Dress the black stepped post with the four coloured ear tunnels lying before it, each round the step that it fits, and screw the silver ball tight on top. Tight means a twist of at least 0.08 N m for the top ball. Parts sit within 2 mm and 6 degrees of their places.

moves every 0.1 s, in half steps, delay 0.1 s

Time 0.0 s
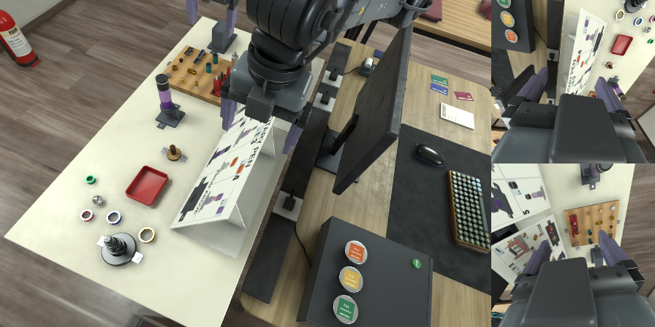C559 R490611418500600500407500538094e508571505 L515590318500600500407500538094e576559380

hold
B500499504
B502497513
B503493525
B505490537
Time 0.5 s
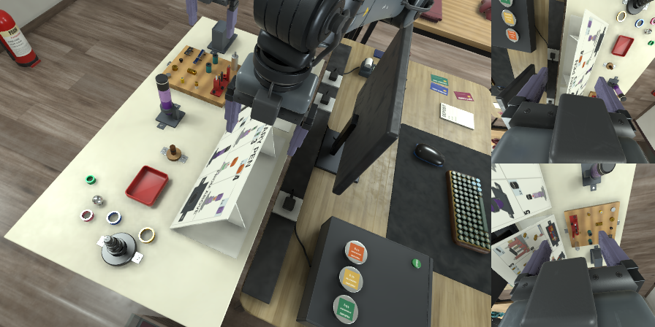C559 R490611415500600500406500534094e504571503 L519590316500600500406500534094e578559381

B506487548
B508485558
B509483565
B509482570
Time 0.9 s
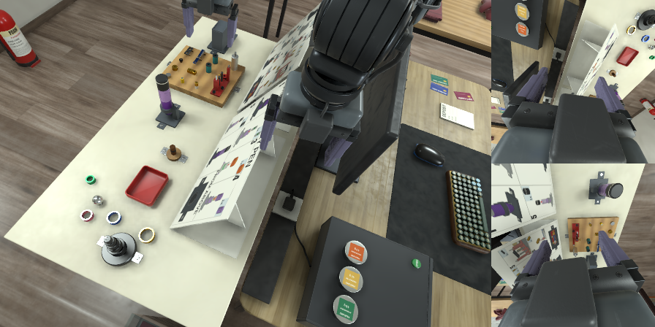C559 R491611400500600500401500515094e489571492 L538590309500600500401500515094e583559384

B510481574
B510481575
B510481573
B510482570
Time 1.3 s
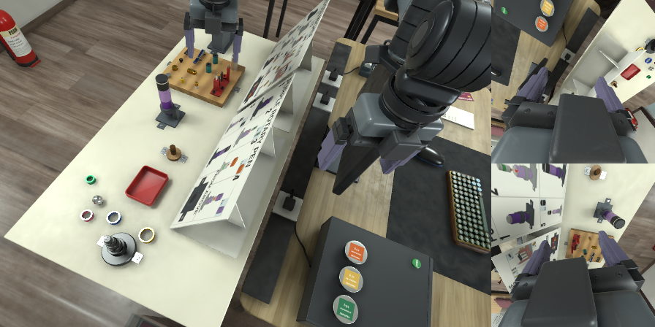C559 R494611386500600500400500495094e473571473 L560590307500600500400500495094e589559389

B509484566
B507486558
B506487548
B505490538
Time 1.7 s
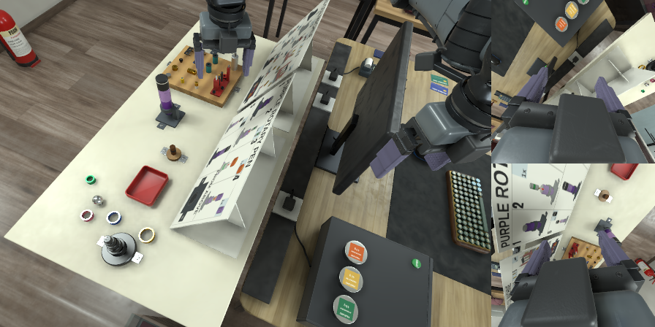C559 R500611375500600500403500477094e464571456 L579590308500600500403500477094e593559394

B503493527
B502496514
hold
hold
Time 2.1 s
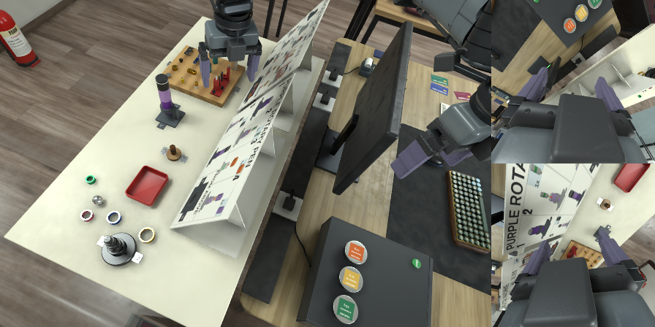C559 R502611371500600500404500472094e461571450 L584590308500600500404500472094e593559395

hold
hold
hold
R500504500 L500504500
R500516500e500516500 L500516500e500516500
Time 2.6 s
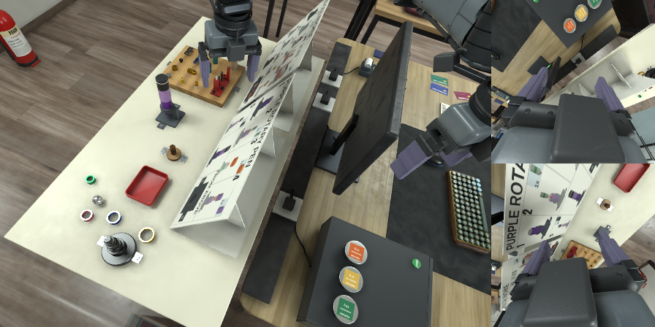C559 R502612371500600500404500472094e462571451 L584590309500600500404500472094e593559395

R500532500e500534500 L500532500e500534500
R501546502e500542500 L501546502e500544500
R500552500e499540503 L500552500e499544503
R500548500e500540500 L500548500e501542502
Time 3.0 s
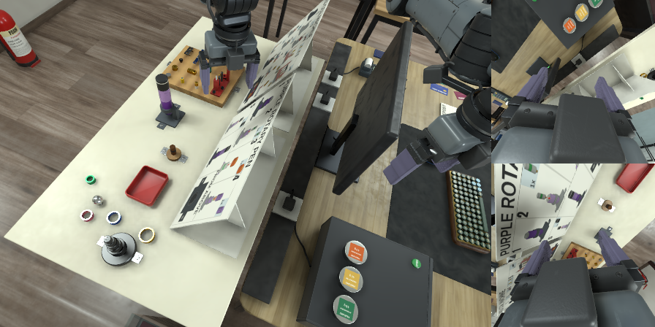C559 R503619371500600500404500472094e461579451 L584598309500600500404500472094e593568396

R500540500e500540500 L500540500e500540500
R500538500e500540500 L500538500e500540500
R500536500e500540500 L500536500e499540498
R500526500e501542497 L500526500e500538496
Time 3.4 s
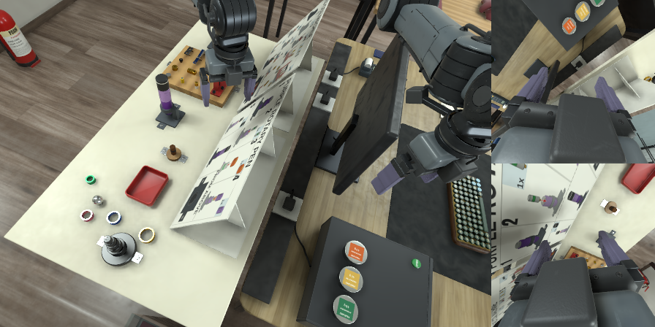C559 R502629371500600500404500472094e461588451 L584608309500600500404500472094e593577396

hold
hold
hold
hold
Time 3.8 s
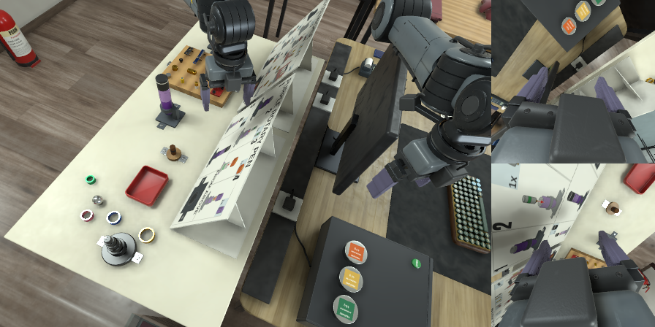C559 R502631371500600500404500472094e462591450 L584610308500600500404500472094e594579395

hold
R483512474500516500462
R463524446500532500500
R453530426500536500500
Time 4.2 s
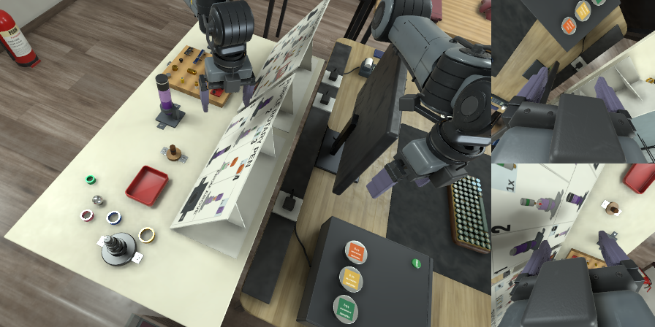C559 R500633367500600500402500480094e465593448 L584610309500600500404500472094e594579395

R448532420500536500500
R444534415498538501500
R443534413499538503500
R443536413501538502500
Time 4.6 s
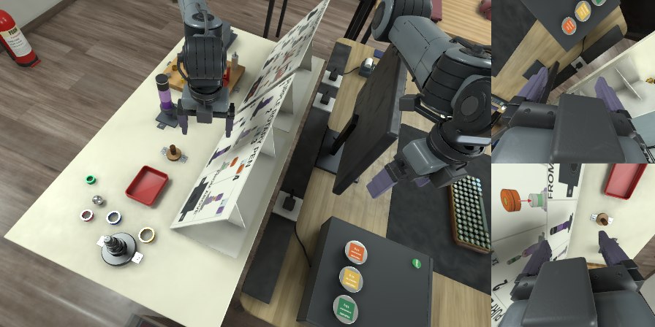C559 R488640349501600500400500508094e473598435 L584610309500600500404500472094e594579395

R443536413498538501500
R443534413498536501500
R441534414498536501500
R443534413498538501500
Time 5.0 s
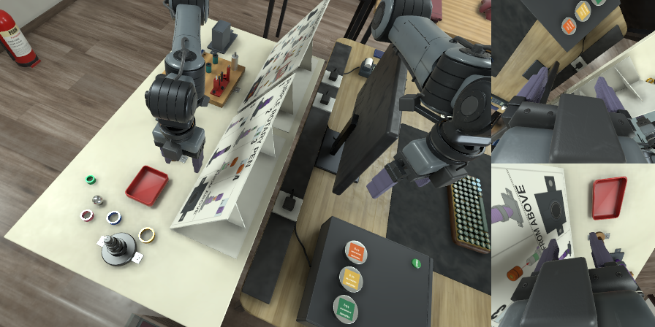C559 R476648330501600500407500536056e477600417 L584610309500600500404500472094e594579395

R444536415501538502500
R442540416501538502500
R445546419498534501500
R451558427498520501500
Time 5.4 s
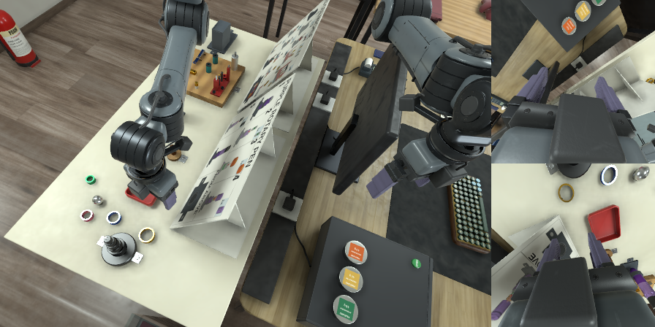C559 R464657312501600501421500561056e477598397 L584610308500600500404500472094e594579395

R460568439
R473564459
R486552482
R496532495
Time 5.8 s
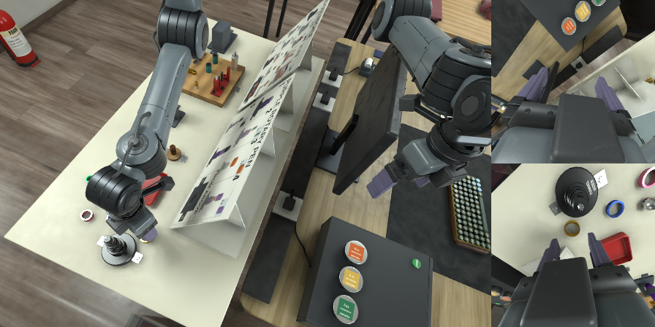C559 R456671300501600501424500565056e477594384 L584610308500600500404500472094e594579395

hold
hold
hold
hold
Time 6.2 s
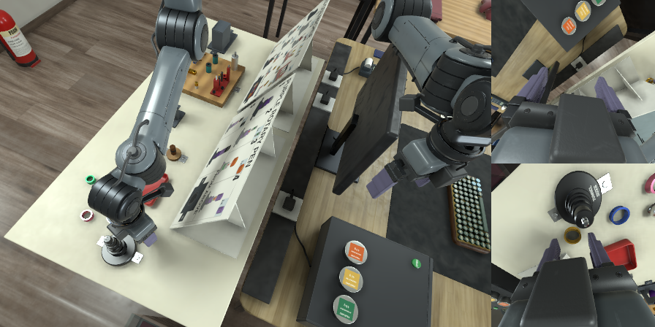C559 R456673300500600500424500565056e477594384 L584610309500600500404500472094e594579395

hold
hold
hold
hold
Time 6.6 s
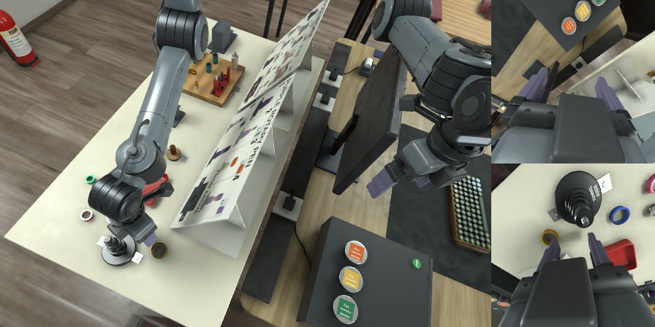C559 R456673300500600500424500565056e477594384 L584610309500600500404500472094e594579395

R510500492500486500500
R519500484500470500500
R525500477498462501500
R528502473500462500500
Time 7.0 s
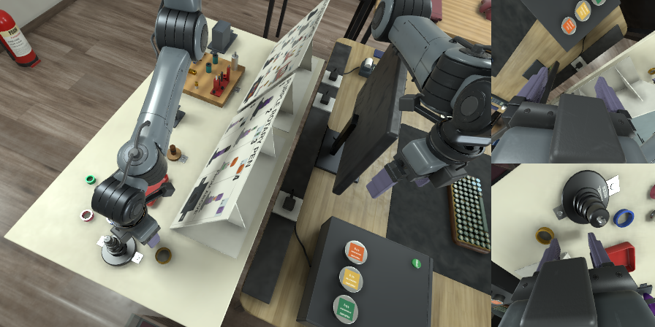C559 R459673298500600500415500553056e477593382 L584610309500600500404500472094e594579395

R526506479500462500500
R520508481500464500500
R511516491500476500500
R507522495500488500500
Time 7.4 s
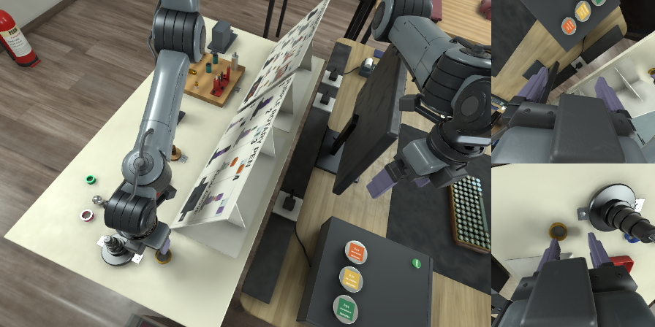C559 R464675293500600500404500528056e476591378 L584610309500600500404500472094e594579395

R502526499500494500500
R500524500
R500520500
R500522500500502500460
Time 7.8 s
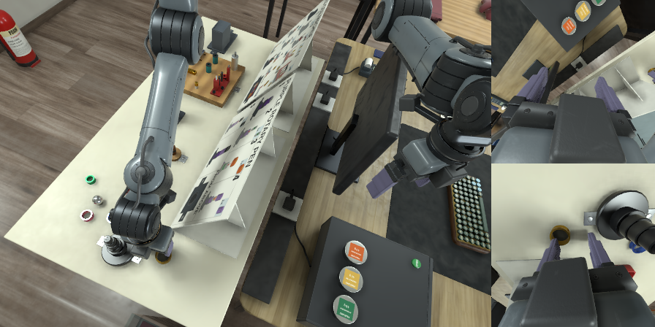C559 R464679292500600500403500524056e476589375 L584610308500600500404500472094e594579395

R500522504500502500460
R500522506499502503460
R499522509500502504460
R492522512502502506461
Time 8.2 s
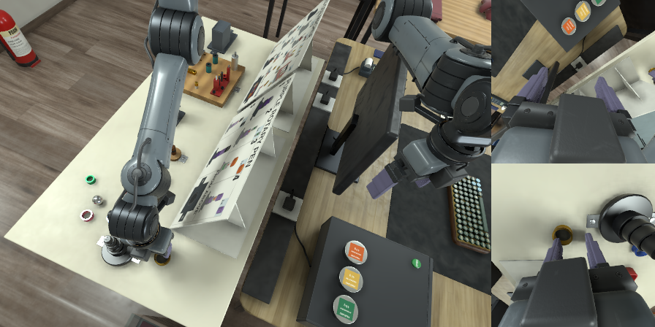C559 R466679291502600499403503524032e476589374 L585610308500600500404500472094e594579395

L497502503
R493522516
hold
hold
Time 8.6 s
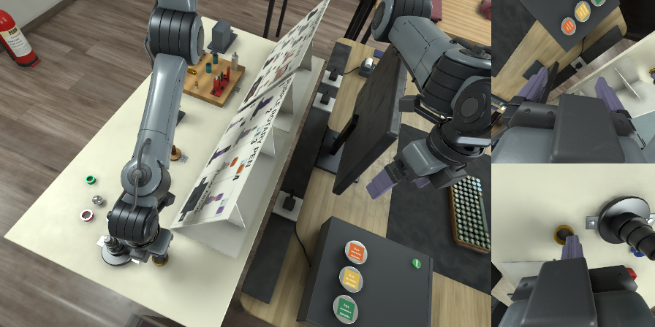C559 R464679291501600499403501524000e476589374 L584610308500600500404500472094e593579395

hold
R500504515
R501484513503498501540
R506470493503484501540
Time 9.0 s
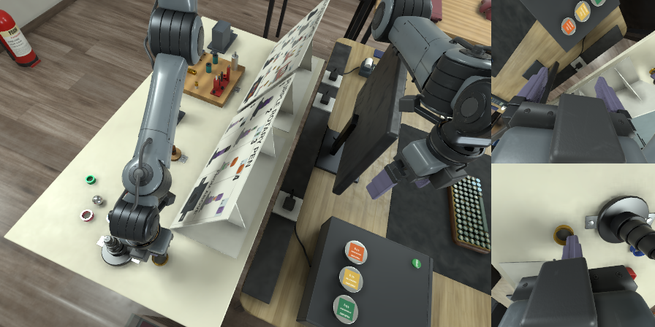C559 R464679293500600500403500524000e476590376 L584610308500600500404500472094e593579395

R509466470500470500540
R509476468500464500540
R507488480500458500540
R504496490500436500540
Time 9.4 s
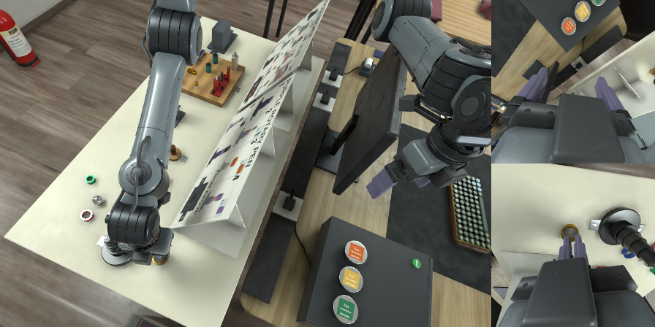C559 R466673287500600500400500497031e474588372 L584610308500600500404500472094e593579395

R500498496500412500500
R500498500500410500500
R500500500500424500500
R500502500500456500500
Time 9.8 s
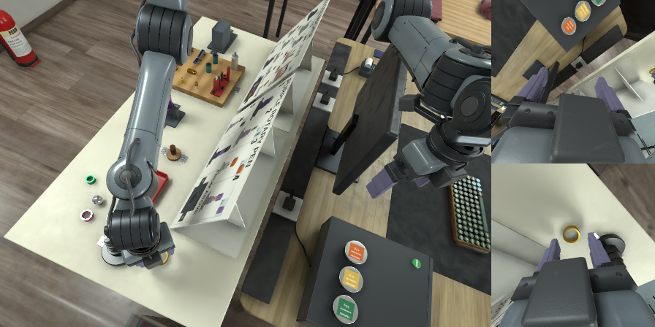C559 R466673287499600500418499443056e469586371 L584610309500600500404500472094e593579395

R500500500499486498500
hold
hold
hold
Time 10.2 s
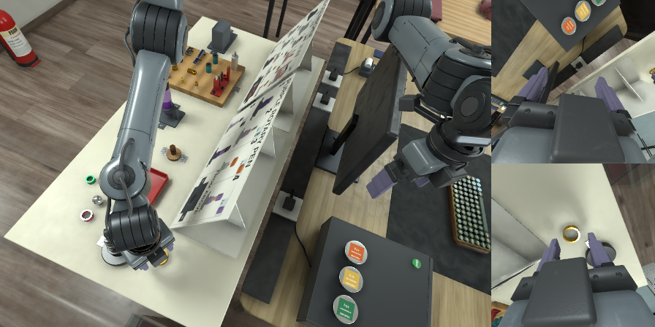C559 R466673287500600499426500433056e469586371 L584610309500600500404500472094e593579395

hold
hold
R502518504
R502536506
R502536504
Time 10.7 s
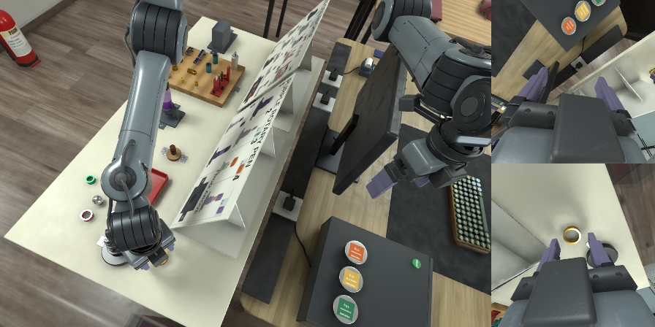C559 R467677288500600500425500433056e469585369 L584610309500600500404500472094e593579395

R500526500
R499520498
R500516500
R500510500
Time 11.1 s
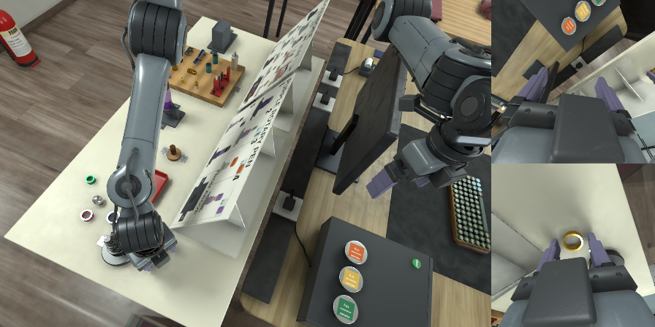C559 R467682288500600500425500433056e469583366 L584610309500600500404500472094e593579395

hold
hold
R501500502501500502460
R501500502501500502460
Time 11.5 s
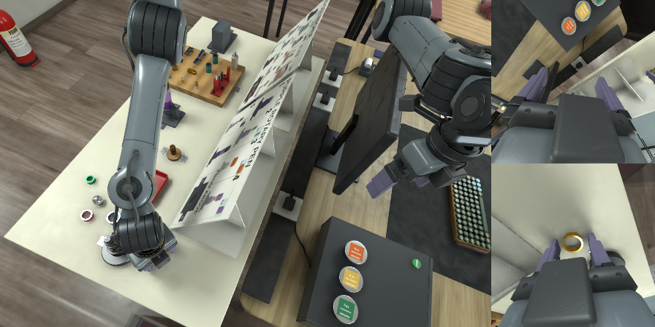C559 R467682288500600500425499433056e469583366 L584610309500600500404500472094e593579395

R500500500500500500460
hold
R500500500500500500460
R500500500500500500462
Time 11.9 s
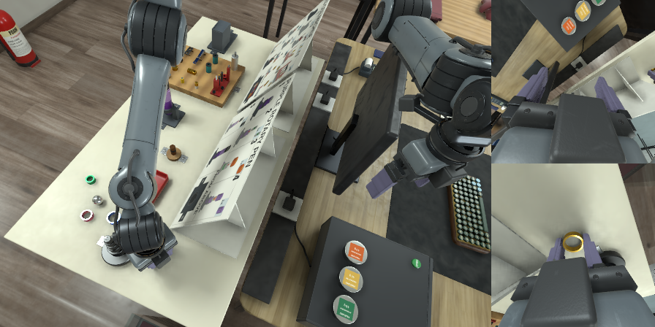C559 R467682288500600500425499433037e469583366 L584610309500600500404500472094e593579395

hold
R500500500
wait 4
R502472499
R502444499
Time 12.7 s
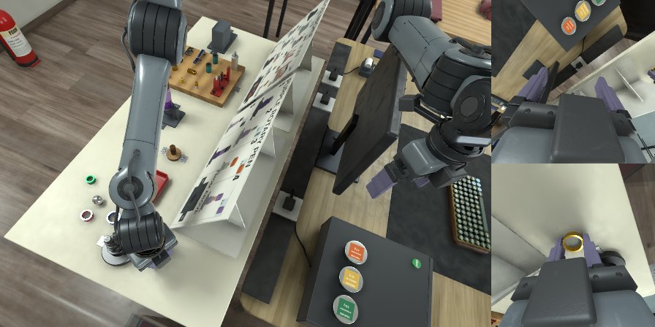C559 R467680287500600500425499433037e469584368 L584610308500600500404500472094e593579395

R500424500
R498410501
R496404500502500499500
R486410502
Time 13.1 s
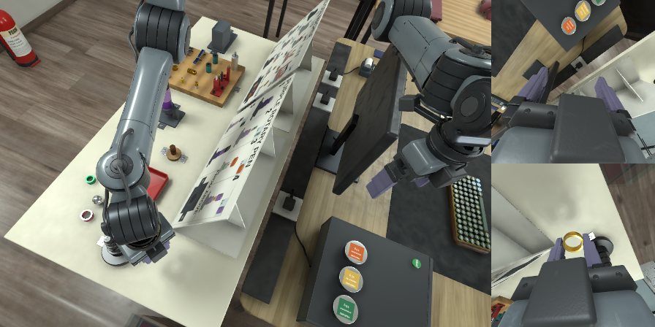C559 R467661288500600499425499433037e470589375 L584610309500600500404500472094e593579395

R459432506
R430458513
R414486516
R413502514
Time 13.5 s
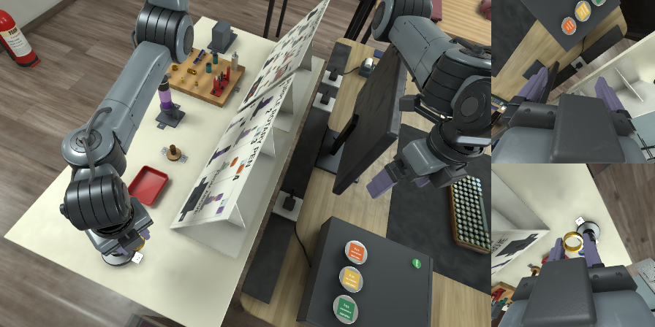C559 R453651290500600500425500433037e468589376 L584610309500600500404500472094e593579395

R429506512
R451506507
R476504503
hold
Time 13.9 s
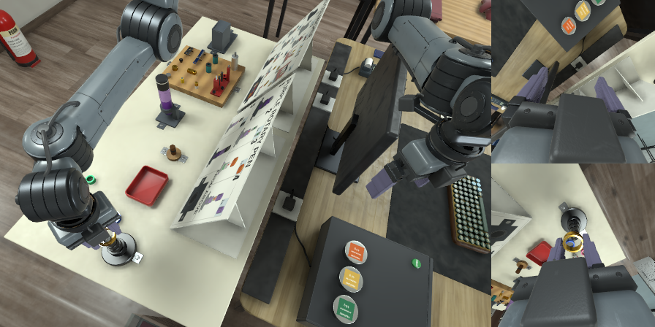C559 R442652292500600500425500433037e463588376 L584610309500600500404500472094e593579395

hold
hold
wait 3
R500524500
R498548501
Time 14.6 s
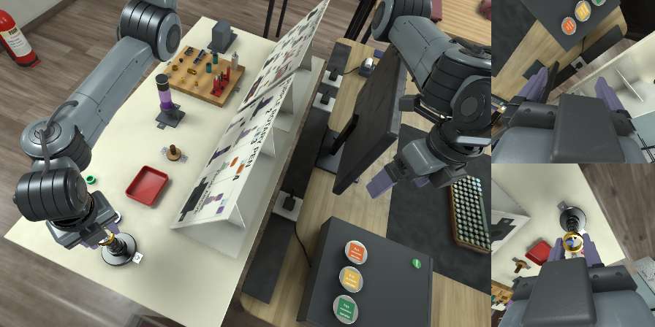C559 R442654292500600500425500433037e463588376 L584610308500600500404500472094e593579395

R499560503
R498558501
R500546500
R499530498
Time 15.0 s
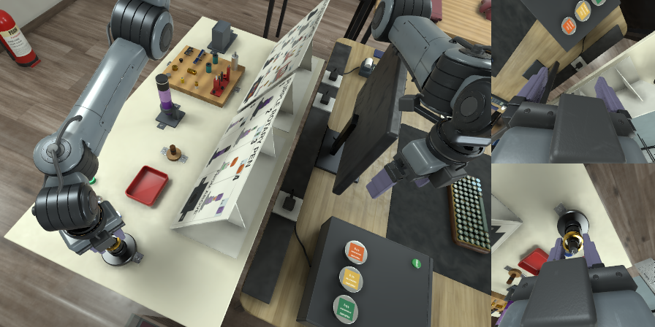C559 R442666292500600500425500433037e459587375 L584610309500600500404500472094e593579395

R500522500
R500518500
R500518500
R500516500
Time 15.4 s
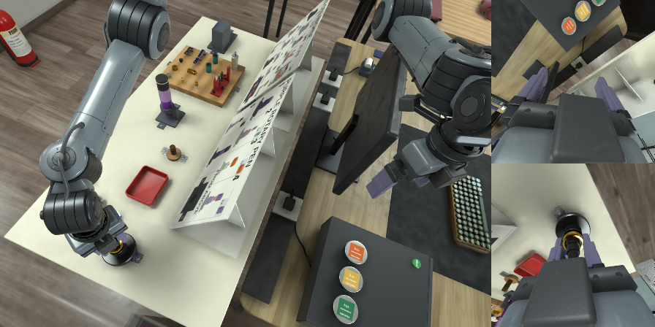C559 R442671292500600500425500433037e459585373 L584610309500600500404500472094e593579395

R500510500
hold
hold
R501502502500500500514
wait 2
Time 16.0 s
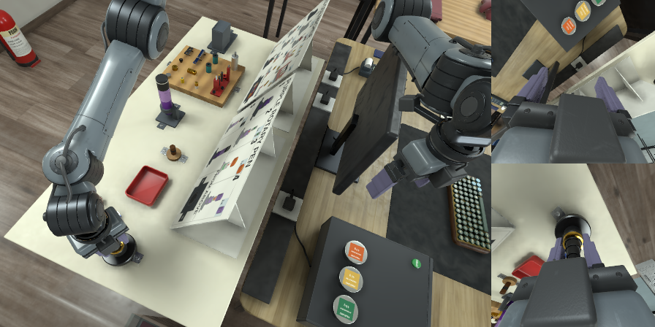C559 R442672292500600500425500433037e458585373 L584610308500600500404500472094e593579395

hold
hold
hold
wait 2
R499468498500502500500
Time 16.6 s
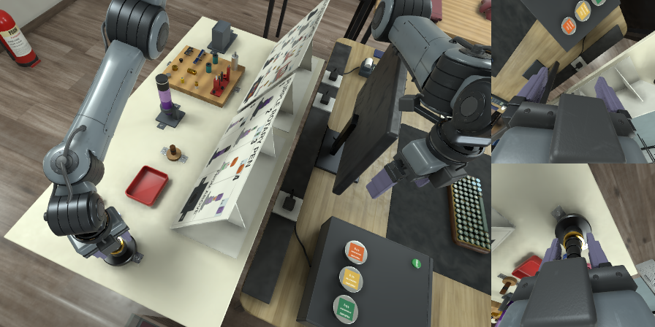C559 R442672292500600500425500433051e458585373 L584610309500600500404500472094e593579395

R499436498500504500500
R500414500500504500500
R499410509500504500500
R486430540502506499500
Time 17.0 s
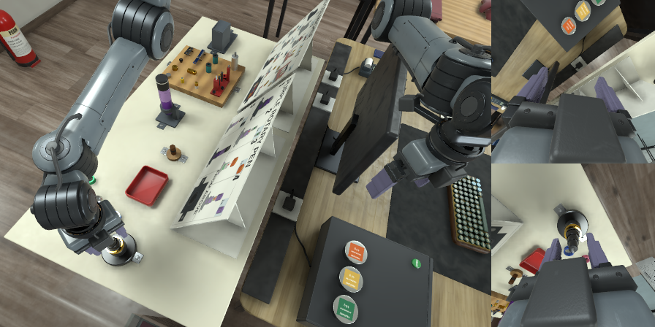C559 R442658292500600499424499435051e462589377 L584610309500600500404500472094e593579395

R471464572502506499500
R466506585502506499500
R470540579502506499500
R482570551500504500500
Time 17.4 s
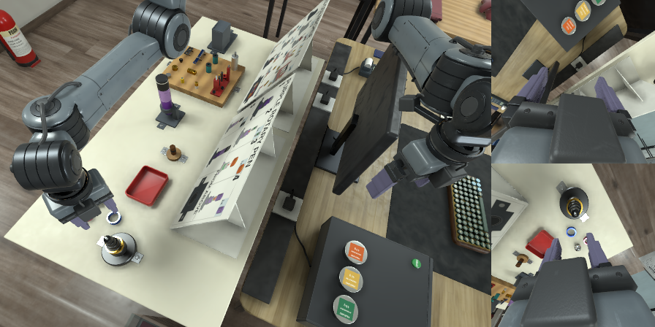C559 R436653307500600500421500439051e467595389 L584610309500600500404500472094e593579395

R493588520500504500500
R497578503
R500556500
R501530502
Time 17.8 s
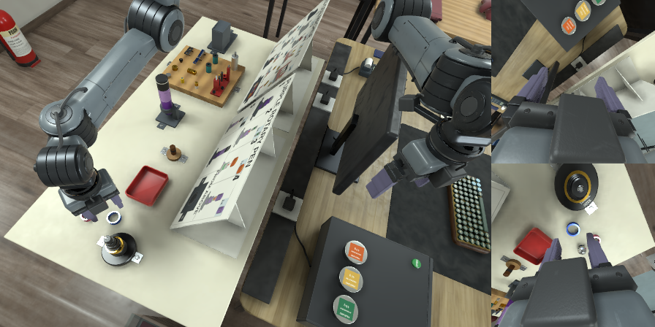C559 R434670311500600500419500441051e460594392 L584610308500600500404500472094e593579395

hold
hold
hold
hold
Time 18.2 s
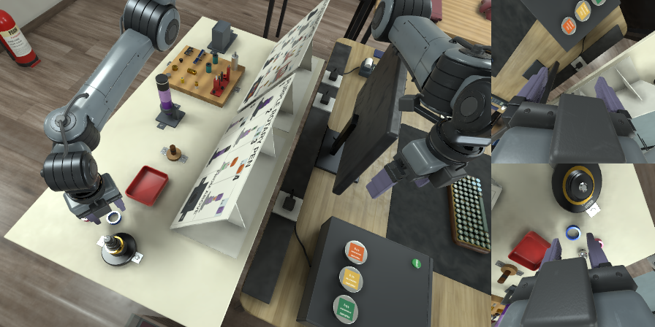C559 R434672311500600500419500441051e460594392 L584610309500600500404500472094e593579395

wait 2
R501520497
R501538497
R500538500
R498530501
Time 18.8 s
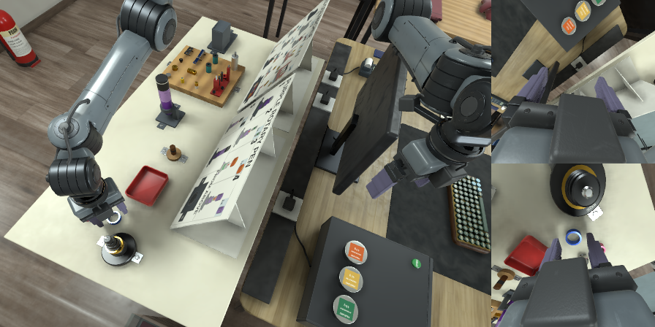C559 R434678311500600500419500441051e458593391 L584610309500600500404500472094e593579395

R501524502
R498516501
R498508501
hold
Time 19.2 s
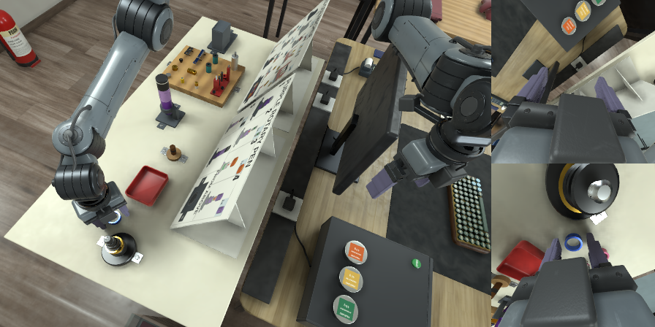C559 R434682311500600500419500441051e457593390 L584610309500600500404500472094e593579395

hold
R502502499500500500460
R500500500500500500460
R500500500500500500460
R500500500
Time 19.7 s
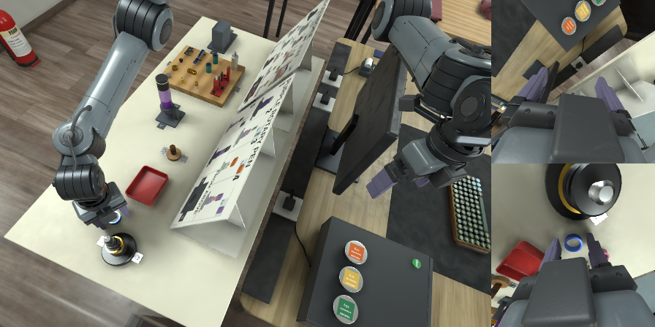C559 R434682311500600500419500441051e457593390 L584610309500600500404500472094e593579395

hold
R500500500500500500460
R500500500500500500469
hold
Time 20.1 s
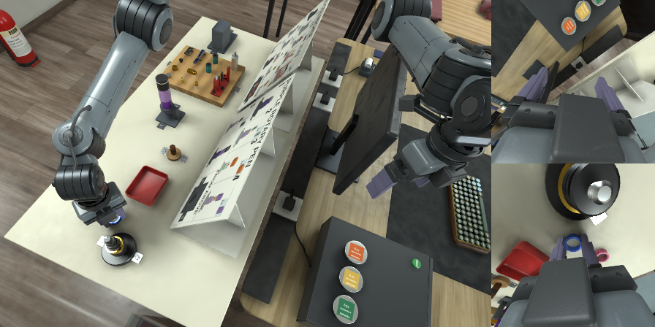C559 R434682311500600500419500441031e457593390 L584610309500600500404500472094e593579395

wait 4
R500480500
R500458500500498500500
R500442500500486500500
R500430500500470500500
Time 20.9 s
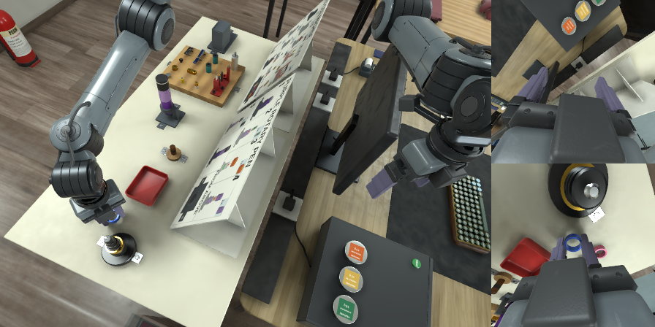C559 R434676311500600500421500439031e459594392 L584610309500600500404500472094e593579395

R500424500502464499500
R501424497502464499500
R504426490500462500500
R507432480500462500500
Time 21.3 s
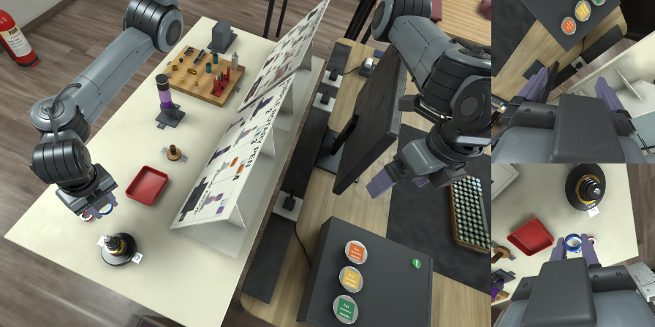C559 R434659311500600499439500420031e464595390 L584610309500600500404500472094e593579395

R516454459502462499500
R523478441502462499500
R525494434500464500500
R525504438500464500500
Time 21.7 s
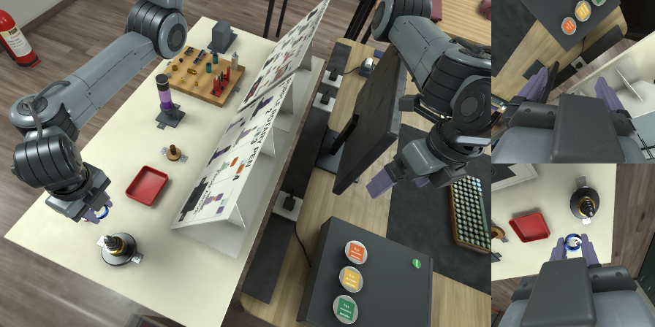C559 R438651301500600500465500406031e462590379 L584610308500600500404500472094e593579395

R520506453500464500500
R512504467498466501500e486482476
R507502484497480499500
R503502497499494498500
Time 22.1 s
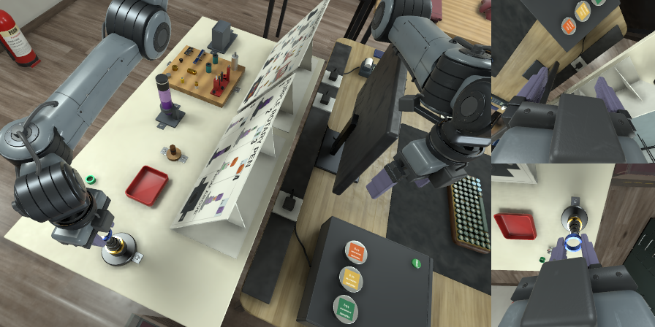C559 R442652292500600500490500401031e458585373 L584610308500600500404500472094e593579395

hold
hold
hold
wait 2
R502526499
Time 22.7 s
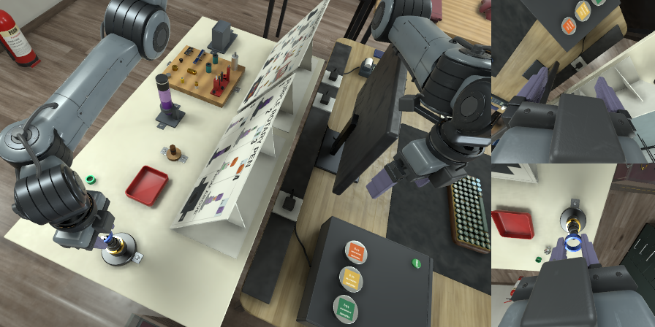C559 R442652291500600500491500400031e458585373 L584610309500600500404500472094e593579395

R501552497
R498556501
R498544501
R500532500
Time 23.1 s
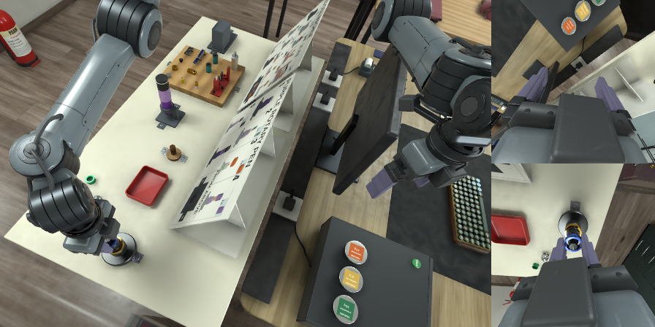C559 R442663291500600500491500400031e455584372 L584610309500600500404500472094e593579395

R500522500
R500518500
R500518500
R500512500
